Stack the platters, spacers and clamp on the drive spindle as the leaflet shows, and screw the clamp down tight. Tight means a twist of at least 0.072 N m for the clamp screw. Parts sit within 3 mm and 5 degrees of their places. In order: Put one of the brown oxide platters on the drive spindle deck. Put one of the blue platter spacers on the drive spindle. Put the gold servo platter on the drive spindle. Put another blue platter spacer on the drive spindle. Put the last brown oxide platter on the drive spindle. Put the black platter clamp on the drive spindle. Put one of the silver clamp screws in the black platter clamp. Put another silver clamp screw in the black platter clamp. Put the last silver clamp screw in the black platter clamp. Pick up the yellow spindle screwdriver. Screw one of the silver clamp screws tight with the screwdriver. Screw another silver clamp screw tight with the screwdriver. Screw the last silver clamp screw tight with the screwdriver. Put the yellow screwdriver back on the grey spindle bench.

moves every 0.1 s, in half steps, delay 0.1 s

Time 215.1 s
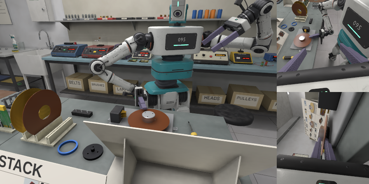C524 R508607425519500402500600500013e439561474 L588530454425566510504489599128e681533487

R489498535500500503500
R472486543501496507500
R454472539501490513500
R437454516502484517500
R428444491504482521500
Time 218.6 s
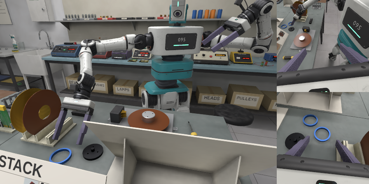C524 R428609369481571432404500527100e427535484 L588530454425566510504489599128e681533487

hold
R506492486
R511482468500498500500
R510474444503494500500
R509474431506490500500
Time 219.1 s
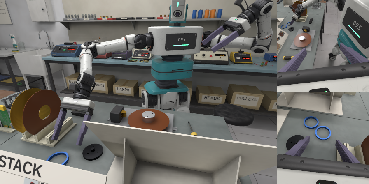C524 R429607366482571432403500526100e428540483 L588530454425566510504489599128e681533487

R493496455507480499500
R472518488506474500500
R473526498500480500500
R487526493
R496518493500498500500
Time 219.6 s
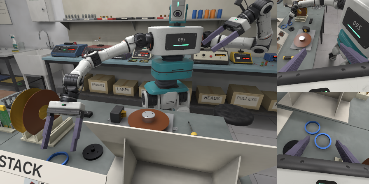C524 R426607356494574433400500509100e433551476 L588530454425566510504489599128e681533487

hold
hold
hold
R499512487
R498522477
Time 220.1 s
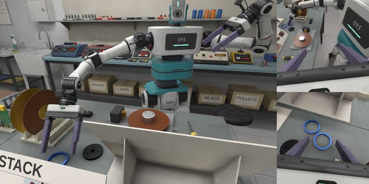C524 R426609355494574433400500508100e434552475 L588530454425566510504489599128e681533487

R499524482
R499518490
R500510494
R500506497
hold
